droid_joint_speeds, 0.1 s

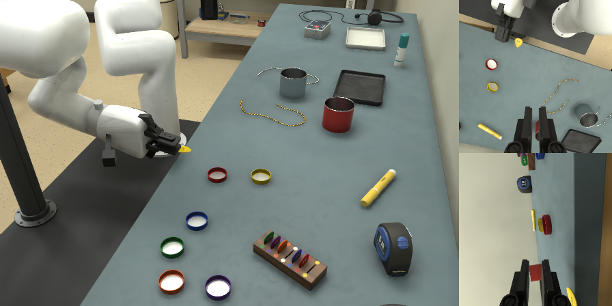R joints 86 37 24 110 -77 108 -114, 171 136 43, 99 -10 -11, -10 10 -99, 14. L joints 58 -54 -14 125 -12 108 -117, 235 252 300, 0 0 -100, -30 95 0, 7. Camera 514 -540 552, -24 78 -58, 96 28 -1

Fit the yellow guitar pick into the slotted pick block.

[0.31, 0.61, -0.12, -0.54, -0.31, 0.20, -0.25, 0.85, 0.00, 0.00, 0.00, 0.00, 0.00, 0.00, 0.00, 0.90]
